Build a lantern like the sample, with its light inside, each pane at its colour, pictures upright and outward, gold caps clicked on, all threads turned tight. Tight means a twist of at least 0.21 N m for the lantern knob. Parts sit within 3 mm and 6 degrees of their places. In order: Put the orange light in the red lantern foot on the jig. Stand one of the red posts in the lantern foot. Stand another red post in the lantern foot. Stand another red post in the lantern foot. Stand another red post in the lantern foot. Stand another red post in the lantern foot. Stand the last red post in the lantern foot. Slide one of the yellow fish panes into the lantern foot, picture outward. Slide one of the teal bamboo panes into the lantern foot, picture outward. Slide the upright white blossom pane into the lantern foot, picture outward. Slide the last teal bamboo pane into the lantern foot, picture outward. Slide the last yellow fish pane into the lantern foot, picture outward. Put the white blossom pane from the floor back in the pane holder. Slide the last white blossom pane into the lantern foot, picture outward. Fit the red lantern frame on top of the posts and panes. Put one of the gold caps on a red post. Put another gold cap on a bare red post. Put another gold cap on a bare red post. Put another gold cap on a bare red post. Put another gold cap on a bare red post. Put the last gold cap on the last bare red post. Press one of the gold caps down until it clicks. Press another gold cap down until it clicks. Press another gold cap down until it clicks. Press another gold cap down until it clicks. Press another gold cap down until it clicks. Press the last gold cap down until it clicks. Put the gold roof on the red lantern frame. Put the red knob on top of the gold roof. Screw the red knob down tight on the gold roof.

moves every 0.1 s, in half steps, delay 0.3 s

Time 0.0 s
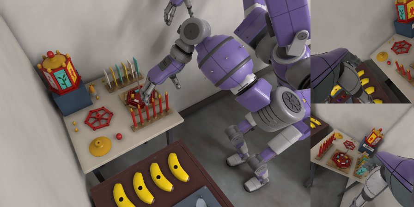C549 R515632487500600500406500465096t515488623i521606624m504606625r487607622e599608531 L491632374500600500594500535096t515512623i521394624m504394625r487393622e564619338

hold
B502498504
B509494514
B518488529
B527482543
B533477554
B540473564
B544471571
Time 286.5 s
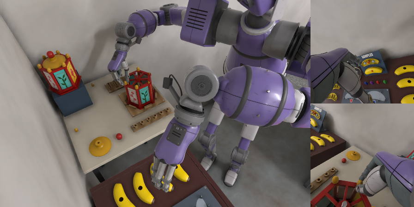C549 R447673434519596479428499430004t515532625i516558626m507544567r490542560e504640515 L495632311500600500558500581096t515512623i521394624m504394625r487393622e583600321

R500492500500502500500t500497500i499503500
R500484500t500495500i499507500m500500501r500499501
R499476497500502500500t500493499i499509499m500499503r500498504
R485456489500510500500t500496499i500507499m500498504r500499505
R467438480500520500500m499499504r500499505
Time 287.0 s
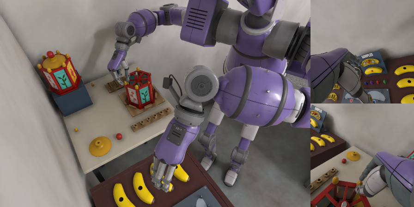C549 R447672434519596479428499430009t515529625i515561626m507544568r490542559e504640515 L495632311500600500558500581096t515512623i521394624m504394625r487393622e583600321

R443444465500526500500i500501500
R425460451500530500500m500500502
R415476445498530499500m500501502e423450457
R411486443498530499500
R408496444500530500500t500501501
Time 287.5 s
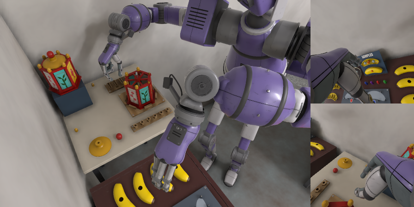C549 R438659428516596477418499442017t515524624i515569625m506543572r490540565e495635512 L495632311500600500558500581096t515512623i521394624m504394625r487393622e583600321

R408500444499530502500
R409504443499530502500
R411512443500530500500
R414526447500530500500
R417542450499530502500
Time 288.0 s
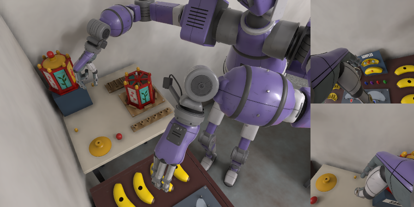C549 R414656413510596472406500467017t515525625i515569625m506544574r490540566e476622498 L495632311500600500558500581096t515512623i521394624m504394625r487393622e583600321

R429562457499530502500
R443580465499530502500
R460598477499530502500
R476606486499530502500e483522437
R488612493499530502500e486526440
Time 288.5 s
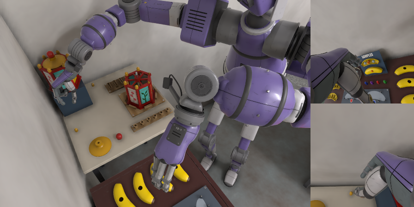C549 R392667399503595470400501493016t515525625i515569625m506544574r490540566e462610477 L495632311500600500558500581096t515512623i521394624m504394625r487393622e583600321

R496610498499528502500e488516434
R501592503499524502500e492506436
R501570503500520500500e495510444
R501540503500512500500e498506464
hold
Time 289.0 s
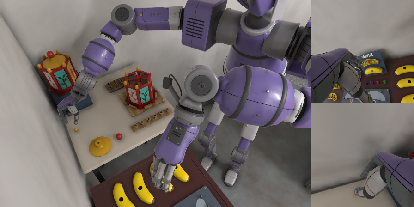C549 R387694396494595470402500519016t515525625i515569625m506544574r490540566e457612458 L494632311500600500558500581096t515512623i521394624m504394625r487393622e583600321

hold
hold
hold
hold
R500514500t500506500i500495500
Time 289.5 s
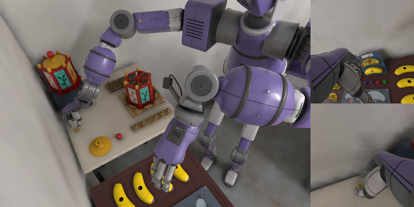C549 R387701396492595470404500526016t515525625i515569625m506544574r490540566e457613450 L495632311500600500558500581096t515512623i521394624m504394625r487393622e583600321

R500526500498502499500
R500528500t500506500i500494500e500510480
R500522500t500506500i500494500e500506480
Rt500505500i501494500e501498487
R499504502t500506500i501494500
Rt500503499i500497499
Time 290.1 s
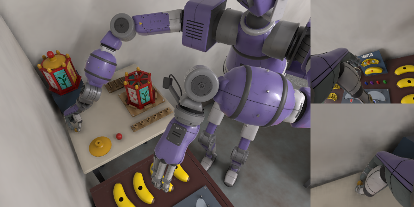C549 R387706396492595470404501527007t515531625i515564626m506544574r490540566e457615448 L494632311500600500558500581096t515512623i521394624m504394625r487393622e583600321

Rt501507497i501493497m500500498r500500499
R500500500t501508497i501492497m500500497r500500497
R500490500t500509497i501492498m500500497
R500472500500496500500m500500497r500500497
R498446499502482501500m500500497r500500497
